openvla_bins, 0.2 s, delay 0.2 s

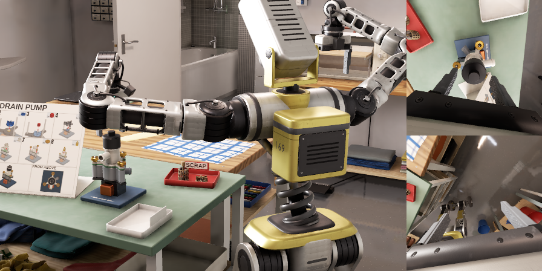R 432 -218 2028, 0 96 27, 93 -10 36, 110. L -281 -17 1824, 0 96 27, -76 17 -63, 69. Base. Camera 704, 0 -96 -27

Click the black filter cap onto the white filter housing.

128 128 128 128 128 128 255 143 114 112 128 128 128 161 128 128 128
